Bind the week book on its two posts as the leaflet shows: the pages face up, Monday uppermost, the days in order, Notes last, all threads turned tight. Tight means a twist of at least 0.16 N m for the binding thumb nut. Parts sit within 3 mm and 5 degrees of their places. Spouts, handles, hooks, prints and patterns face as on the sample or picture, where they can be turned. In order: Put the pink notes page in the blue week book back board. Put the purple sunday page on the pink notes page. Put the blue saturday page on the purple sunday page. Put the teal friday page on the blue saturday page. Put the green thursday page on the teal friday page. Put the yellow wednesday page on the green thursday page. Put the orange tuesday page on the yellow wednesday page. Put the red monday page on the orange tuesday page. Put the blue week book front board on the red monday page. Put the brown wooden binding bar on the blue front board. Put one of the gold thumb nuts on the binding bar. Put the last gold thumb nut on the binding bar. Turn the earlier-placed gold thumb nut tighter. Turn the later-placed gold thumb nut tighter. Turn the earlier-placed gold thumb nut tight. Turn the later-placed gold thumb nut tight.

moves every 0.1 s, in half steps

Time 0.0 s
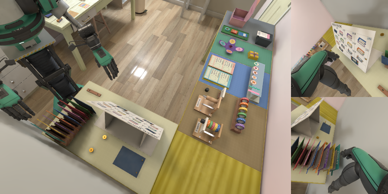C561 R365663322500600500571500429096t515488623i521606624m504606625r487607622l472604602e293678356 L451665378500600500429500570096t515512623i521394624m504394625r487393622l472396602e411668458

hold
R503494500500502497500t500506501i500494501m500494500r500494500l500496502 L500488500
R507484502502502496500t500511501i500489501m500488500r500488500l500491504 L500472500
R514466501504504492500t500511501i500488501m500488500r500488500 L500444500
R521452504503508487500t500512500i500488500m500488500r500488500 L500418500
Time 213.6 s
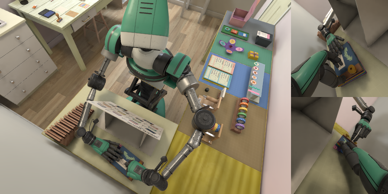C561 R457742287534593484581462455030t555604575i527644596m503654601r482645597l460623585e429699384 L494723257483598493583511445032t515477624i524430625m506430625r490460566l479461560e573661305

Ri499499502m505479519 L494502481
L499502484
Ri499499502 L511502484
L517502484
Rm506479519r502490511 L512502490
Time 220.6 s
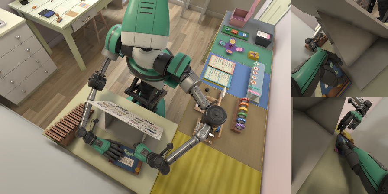C561 R458742288534593485583462459030t555604575i527643596m505653602r482645597l460623585e430699383 L505723281491599506576511436032t514476625i524430625m506430625r490460566l479461560e587659310

Ri501498503m491478519 L506504458
Ri501497504 L494504458
Ri500497503 L487502466e471496487
Rm491478518 L485502476t497501500
Rm491479518r502490510 L492502481t496500499
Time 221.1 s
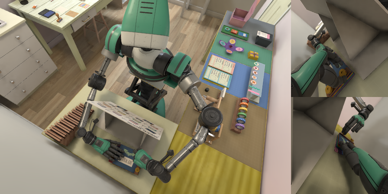C561 R458742288535593485583462459030t555604575i527643597m505654602r482645597l460623585e430699383 L504723274491599507576511436034t517479625i524430625m506430625r490460566l479461560e582659308

L505504485
L510504488t497498499
Rm491479517 Lt500499500
Rm491478518
Rm491479517
Rm491478518 Lt501500500
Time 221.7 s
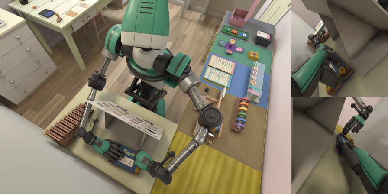C561 R458742288535593485583462459030t555604575i527643597m505654602r482645597l460623585e430699383 L505723272491599506576511436032t514477624i524430625m506430625r490460566l479461560e582660308

Rr502490510 L499502504505498495500
L499502518511496492500
L494502513509496492500
L487504498
Ri501497504 L477504486
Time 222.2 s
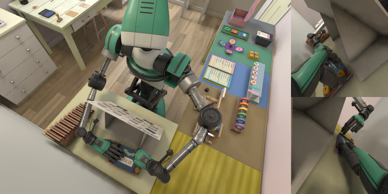C561 R458742288534593485583462459030t555604575i527643597m505654602r482645597l460623585e430699383 L505723275495599511578511439034t516479624i524430625m506430625r490460566l479461560e581659307

L470504481502500500500t500498500
L463502487t498496500
Rr503490510 L462504501t497493500
Ri500498502m490478518 L463504517t498491499e489494496
L468504533t501490499
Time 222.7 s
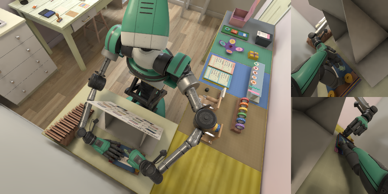C561 R458742288535593485583462459030t555604575i527644597m505654602r482645597l460623585e430699383 L497724275495599511578511439035t512480625i524430625m506430625r490460566l479461560e575660305

L487502541
Ri500497503 L516502542t502498500
L537502523t501502500
L544502498t501503500
L536502475t500503500
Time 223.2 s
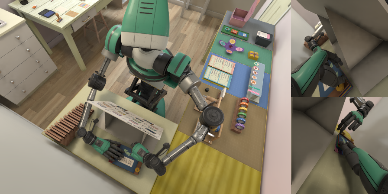C561 R458742288534593485583462459030t555604575i527643597m504654602r482645597l460623585e430699383 L502723282495599511578511439031t515475624i524430625m506430625r490460566l479461560e584659308

L522504465
L507504462
L496504460e474494491
L485502462
L474502468t496502500
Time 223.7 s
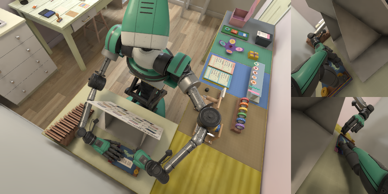C561 R458742288534593485583463458030t555604575i526643597m502653602r480645598l460623585e430699383 L503723274495599512578511439033t520477624i524430625m506430625r490460566l479461560e580659307

L464504484t494501500
Rm494478518r506490509 L459502500t492499500
L458504516t489495500
Ri502498503r507491509 L462506527t488492499
Rm496478518r508491509 L485506538t487493499
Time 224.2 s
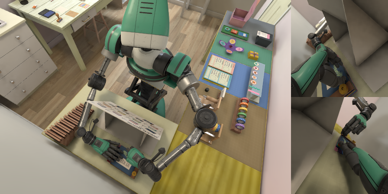C561 R457742287535593484582462457030t555604575i526643597m501653602r480644597l460623585e430699384 L496723277495599511579511439033t514478625i524430625m506430625r490460566l479461560e575659305

Rm497478518 L515504544t497498499
Rm497478518r508490510 L538502527t503500500
Ri501497504m497478518r508489511 L547502499t505501500e533494512
Rm498478518 L536502477t504501500
Ri500496505 L522500465
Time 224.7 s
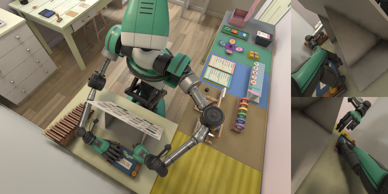C561 R457742287535593484582462456029t555604575i527643598m502653602r481644598l460623585e429699384 L503724281495599511578511439031t514476624i524430625m506430625r490460566l479461560e584659308

Ri500494506r508490510 L507502462
Ri500498501m498479518r508491510 L497502462
Ri499495504r508491509 L485502466
Ri500499501 L475502474
Ri499499502m498479518r508491509 L469502488
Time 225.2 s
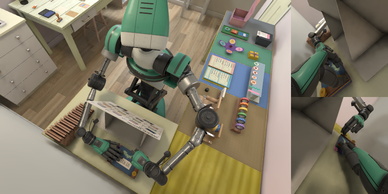C561 R457742287535592484581462456029t555604575i528643597m503653602r482645598l460623585e429699384 L502723273495599512578511439032t517477624i524430625m506430625r490460566l479461560e578660306

Rr508491509 L465502500
Ri499498502 L464504515t495499500
Rm499479518r508491509 L467504529t492496500e498494498
L487504539t490496500e517490505
L516504544t497499500
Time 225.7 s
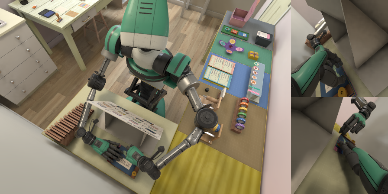C561 R457742287535592485581462456030t555604575i528644597m504654602r483645597l460623585e429699384 L495724280495599511578511439031t513476625i524430625m506430625r490460566l479461560e576659306

Ri498498502 L538502527t501500500
L547502501
L538502476
Rm499478518 L524504465
Ri498498502 L507502462
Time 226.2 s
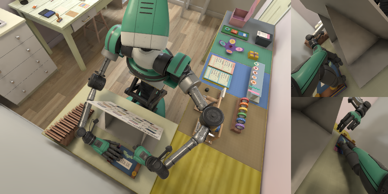C561 R457742287535593485581462456030t555604575i527643596m504654602r483645597l460623585e430699384 L504724278495599511578511439032t515476625i524430625m506430625r490460566l479461560e584659308

Rr506491509 L495502462
L490502469
Ri498498503r506491508 L490502480
Ri498497503m499478519 L499502484
Ri498498503r506490509 L512502486
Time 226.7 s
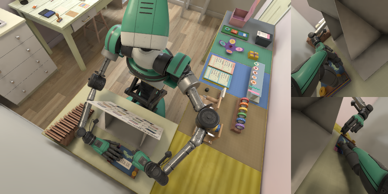C561 R457742287535593485581462456030t555604575i527643597m504654601r483645597l460623585e430699384 L503724273495599511578511439032t515476625i524430625m506430625r490460566l479461560e579660306

L514502487t500501500
Rr506489510
hold
Ri498498502r505489510
hold
Rr505489511 L497502496498508502500
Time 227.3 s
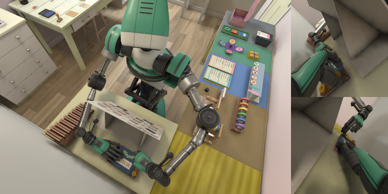C561 R457742287535593485581462456030t555604575i526644597m504654602r483644597l460623585e430699384 L505723272495599511578511438032t515477625i524430625m506430625r490460566l479461560e579660307

L495500495497520505500e480494494
Rm500478519 L490500488496520503500
Ri499498502 L481500477
Rr505489511 L473502477500502500500
L466502482
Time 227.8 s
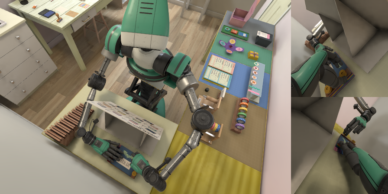C561 R457742287535593485581462456030t555604575i527643597m504653602r483645597l460623585e429699384 L501723269494599510571511431036t518481625i524430625m506430625r490460566l479461560e572660304

Rr505490511 L465502497t496496499
Rr505490510 L465502511t496493499
L471502528t498491499
Rr505491510 L473504542t501491499
Rm500477519r504490510 L498504545t503493499
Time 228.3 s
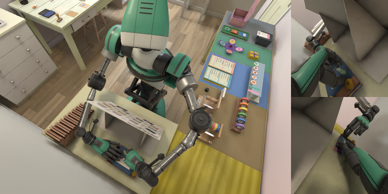C561 R457742287535593485581462456030t555604575i527644596m504654601r483645597l460623585e429699384 L494723275495599510571511430030t513475624i524430625m506430625r490460566l479461560e569660304

Rr504491509 L528502539t502499500e551490513
Ri499498503r505487512 L548502517t502502500e552490515
Rr504490510 L553502492t501503501
L539502470
Ri499499501 L518502458
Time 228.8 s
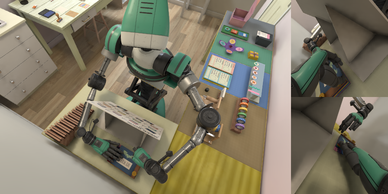C561 R457742287535593484581462456030t555604575i527643597m504653602r483645598l460623585e430699384 L504723276494599509571511431031t515476625i524430625m506430625r490460566l479461560e579659307

Rr504490509 L496502456
L482502459
Ri499498502 L472502469
L466502482
L465504497t496497499
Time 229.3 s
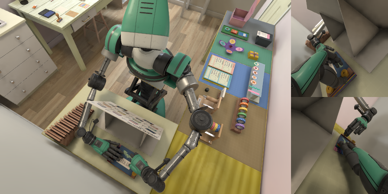C561 R457742287535592485581462456029t555604575i527643597m504653602r483644598l460623585e430699384 L500723268494599510571511431037t516482625i524430625m506430625r490460566l479461560e570660304

L465504511
Rr503490510 L469504528t498492498e500490500
Rm500478519 L473502542t501492498
L496502545t502493499
L528504539t502498500
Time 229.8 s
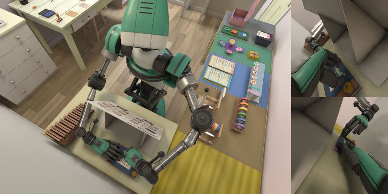C561 R457742287535593485582462456030t555604575i527644597m504654602r483645597l460623585e430699384 L495723277495599509571510430029t513474623i524430625m506430625r490460566l479461560e571659304

L548502519t502502501
Rm501477519r503490510 L553500492
L537500471
L518502458
L496504456
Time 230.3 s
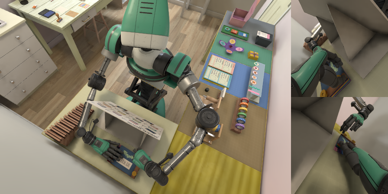C561 R457742287535593485582462456030t555604575i527643597m504653602r483645597l460623585e430699384 L504723273494599510571511431032t515476624i524430625m506430625r490460566l479461560e578660306

L482504459
L472502471e455500486
L466502482t497499500e462496491
L465502497t496497500
L465502511t496494499
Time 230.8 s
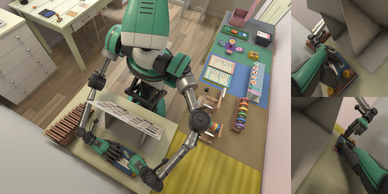C561 R457742287535592485582462456030t555604575i527643597m504653602r483645597l460623585e430699384 L499723268494599510571511431038t515483625i524430625m506430625r490460566l479461560e569660304

Rr503491510 L468504526t498492499
L473504540t501491499
L496502545t503492499
Rr503492509 L526500542t502498500
L548502519t502502500e554492514
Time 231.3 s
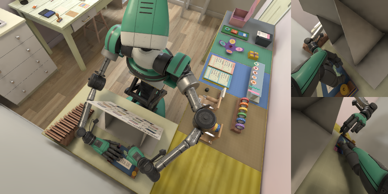C561 R457742287535593485581462456030t555604575i527643597m504653602r483645597l460623585e430699384 L497723279494599509571511430029t514474624i524430625m506430625r490460566l479461560e575659305

Rr503491510 L553502492e537494511
Rr503490510 L539502468e509498502
Rr502491509 L518502458
Rr502490509 L498504458
Rr502491509 L482502459
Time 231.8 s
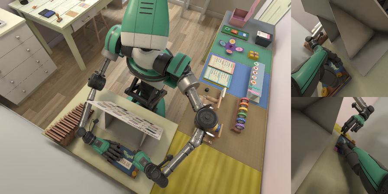C561 R457742287535593484582462456030t555604575i527643597m504653602r483645598l460623585e429699384 L504723271494599510571511431032t517477624i524430625m506430625r490460566l479461560e576659306

Rr502492508 L472502469
Rr502491509 L466502482t497500500
L463504497t496497500
L465504511t496494500
L468502526t498492500
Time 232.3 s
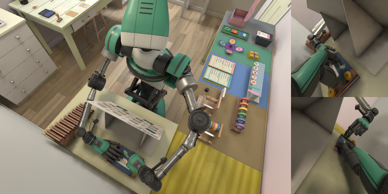C561 R457742287535592484582462456030t555604575i527643597m504653602r483645597l460623585e429699384 L497723269494599510571511431037t513482625i524430625m506430625r490460566l479461560e568660304

L473502540t501492499
Rr502491508 L496502545t503494499e534488508
L528502539t502499500
L548502519t502502500
Rr502490510 L553502492
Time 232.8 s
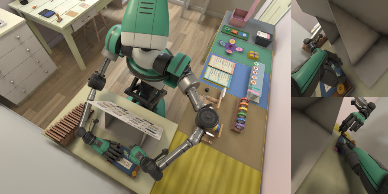C561 R457742287535593485582462456030t555604575i526643597m504653602r482644597l460623585e430699384 L500723278494599509571511431031t515475624i524430625m506430625r490460566l479461560e577659306

Rr502489510 L543502467
L526504454t500501500
Rm502478519 L503502451
L484502450
Rm502478518 L481502465
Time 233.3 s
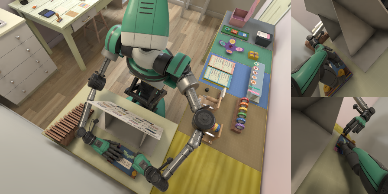C561 R457742287535593485582462456030t555604575i526643597m504654602r482644597l460623585e430699384 L503723268494599510571511431032t515476624i524430625m506430625r490460566l479461560e574660305

Ri500499502r503490510 L490504481
hold
hold
Rr502490511 L495502505e502490500
L490502510500502500500
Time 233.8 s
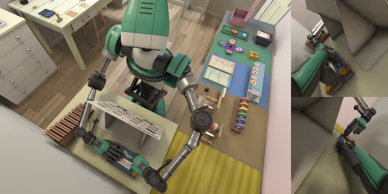C561 R457742287535593485582462456030t555604575i527644597m505653602r483645597l460623585e430699384 L502723268494599510571511431032t515477624i524430625m506430625r490460566l479461560e571660304

Rm501478519 L481502510
Ri499498501r502490510 L474502505
L469502510
Ri499499500 L469504520t500493500
Rr501491509 L472504536t502489499
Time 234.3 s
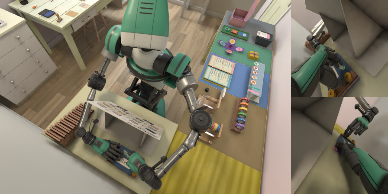C561 R457742287535592485582462457029t555604575i527643598m505653602r483645598l460623585e429699384 L496723271494599509570510430039t510484625i524430625m506430625r490460566l479461560e569660304

L480504546t504488499
Ri499499499 L507504548t506491499
Ri499500499 L535502536t502499500
Ri500500498 L551502509t500503500e548492515
Ri500501497 L550502484
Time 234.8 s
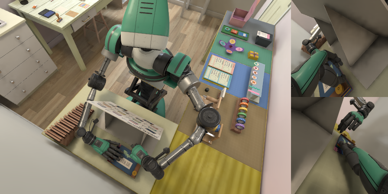C561 R457742287535593485582462456029t555604575i527643598m505653602r483645598l460623585e430699384 L502723279494599509571511430030t515475624i524430625m506430625r490460566l479461560e579659307

Ri500502495r501491509 L532502465
Ri500503494 L512504457
Ri500503494 L491502455
Ri500500501 L478502461
Ri500498504m500478519 L471502477
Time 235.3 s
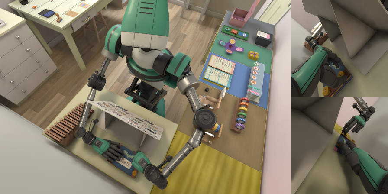C561 R457742287535593485582462456031t555604575i527646593m505654602r483645597l460623585e430699384 L503723271494599510571511430034t518479624i524430625m506430625r490460566l479461560e575660305

L468502492t497499500
Ri500498503 L467504508t496496500
Rm500477519 L467504520t496492500
L468506537t497486499e507490503
Ri500499500 L476506547t500481499
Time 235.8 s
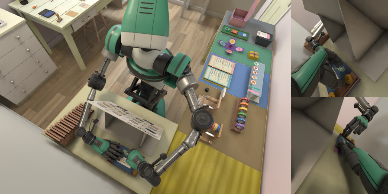C561 R457742287535592484582462457030t555604575i527644596m506654602r484645597l460623585e429699384 L496723275495599509570510430036t510481625i524430625m506430625r490460566l479461560e571659304

Ri500500499r499490510 L505504548t505483498
Ri500499501 L536502538t504494499
Rm498477519 L551502511t502503500
L550502484t501506501
L532502463
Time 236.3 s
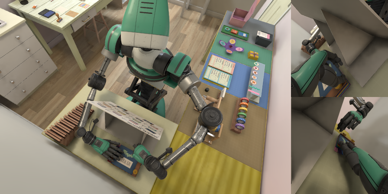C561 R457742288535593485582462457030t555604575i527644596m505653602r483645597l460623585e430699384 L505723279494599509571511430030t515475624i524430625m506430625r490460566l479461560e582659308

L512504457
Rr499490509 L492504457
L478502461t500501500
L471502475e464494491
Rm498478519 L470502491
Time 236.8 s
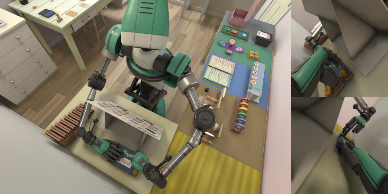C561 R457742288535592484582462457030t555604575i527644596m505653602r482644597l460623585e430699384 L502723271494599510571511430036t517480625i524430625m506430625r490460566l479461560e574659305

Rr500489510 L469502506
Ri500499501 L470504514500498500500t497494499
Rr500490510 L471504506500486500500t497489499
L475504488502474502500t499483499
L493504475502468502500t502481498
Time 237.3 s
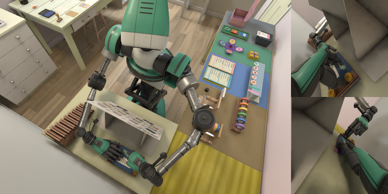C561 R457742288535592484582462457030t555604575i527644596m505654602r482645597l460623585e430699384 L497723272494599509577510437040t511484625i524430625m506430625r490460566l479461560e573659305

Ri500499502r500489511 L516502468500464502500t503483498
Rm498477519 L536502477500464500500t502497500
Ri500498502r499489511 L543504492500464500500t501504501
Ri500497503 L538508509497464493500t501508501
Ri500497503 L528510521495468487500t502507501e558482528
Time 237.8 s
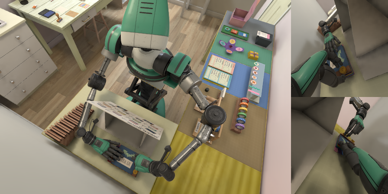C561 R457742288535592484582462457029t555604575i527643597m504653602r482644598l460623585e430699384 L505724269494600505594507466031t515475624i524430625m506430625r490460566l479461560e586659310

Ri500499501m498478518r500490510 L514508518496480491500t501503500
L503506506499492496500
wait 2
Rr500490510
hold
Rm498479518 L499504494500500500500
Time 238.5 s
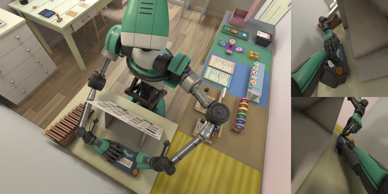C561 R457742288535592484582462457030t555604575i526644597m504653602r482645598l460623585e429699384 L506724271496600503596504472033t515477624i524430625m506429626r490460566l479461560e591657312

L497504493498498500500
Ri501499501r500491509 L494504491496498501500
L492504491496498501500
L492504491496498501500
hold
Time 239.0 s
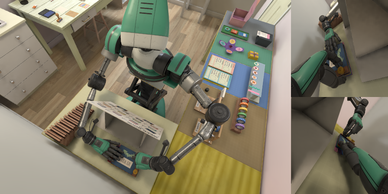C561 R457742288535592484582462457030t555604575i527644596m504653602r482645598l460623585e429699384 L505724270496600500596504474033t515477624i524430625m506430626r490460566l479461560e590657312

hold
hold
Ri500498502r501490509 Lt500495500i500505500m500505500
L499504496500500502500
Li500505500m500505500
Lt499496500i500505500m500506500
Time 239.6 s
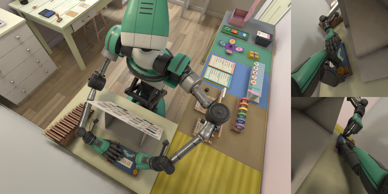C561 R457742288535593485582462457030t555604575i527643596m504653602r482645597l460623585e429699384 L505725270495600500596505474023t516473624i524435625m506434626r490460566l479461560e591657312

Rr501490510 Li500505500m500506500
L501504496502506500500t500496500i500506500m500500499
Ri501498503r501489511 L501504494502540498500t500501500i500502500m500502499
Rr501490511 L500504492500576498500t501488496i499507497m500509496r500500498l500500499
L499504492500594500500t502475491i497514494m499516494r500500497l500500497e405506461
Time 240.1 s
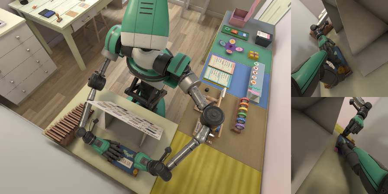C561 R457742288535593485582462457030t555604575i527644597m505653602r483645597l460623585e429699384 L504725270496600501582504442017t516469624i524437626m506437625r490460565l479461559e584658308

Ri500498502r500490510 L498504492502594500500t503469487i497518493m499517493l501500497e396508465
Ri500499501r500490510 L499504494502590498500t503467485i496520492m499517492r500500497e397506475
Rr500490510 L499504494500582498500t502471488i497519493m500514494r500500497l501499497
Ri500498502r500491509 L499504494500570498500t500477491i497517494m501511495
L499504494500554498500t500474489i498519493m501512494r500500497l500500498
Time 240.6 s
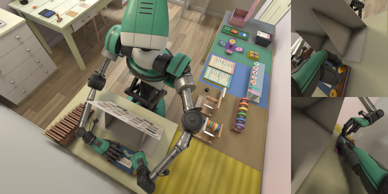C561 R457742288535593485582462457030t555604575i527644597m504654602r482645597l460623585e429699384 L504725270499600503524504403015t518468624i523436626m506439625r490460561l479460555e560660303

L501504494502532498500t500470486i497521492m500514493r500500497l500500498
Lt500469486m499515493l500500498
L503504495500502500500r500499497l500499498
Rm498478518 L501504496t499469486l500499498
Rr500490509
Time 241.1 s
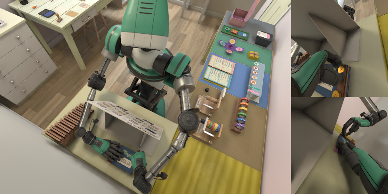C561 R457742288535593485582462457030t555604575i527644597m504653602r482645597l460623585e429699384 L504725270499600504514504401015t517467624i523436626m504440625r491459557l479459552e556660302

Ri500498503 L501504496500498500500t499476490i498517494m501511495
L501504496500486500500t499492498i499506499m501504499l500500501
L501504496502476500500t500501500i500499500m500499500r500500501e520494500
Ri500499501r501490510 L503504495502480500500t500501500i500499500
Ri500498502 L501504496500486500500t501501499i500498499m499499499
